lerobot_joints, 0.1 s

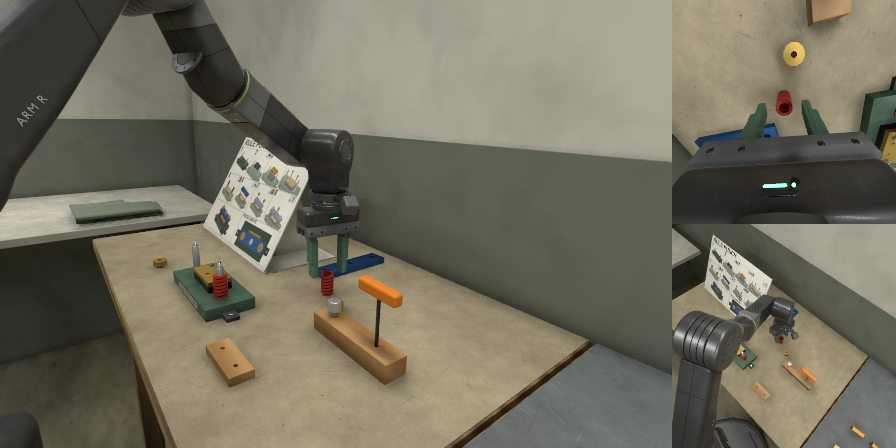R joints -36 54 65 0 61 120, 593 310 54, 0 0 -100, -99 -11 0, 50. Torso joints 485. Base. Camera 330 -331 342, 38 88 -28, 92 -39 2
{"j1.pos": -36.2, "j2.pos": 54.4, "j3.pos": 64.6, "j4.pos": -0.2, "j5.pos": 60.9, "j6.pos": 119.9, "grip.pos": 45, "t1.pos": 485.2, "forward.pos": 0.0, "left.pos": 0.0, "turn_left.pos": 0.0}

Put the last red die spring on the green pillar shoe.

{"j1.pos": -36.2, "j2.pos": 55.8, "j3.pos": 65.1, "j4.pos": -0.3, "j5.pos": 58.9, "j6.pos": 119.9, "grip.pos": 45, "t1.pos": 485.2, "forward.pos": 0.0, "left.pos": -0.1, "turn_left.pos": 0.0}
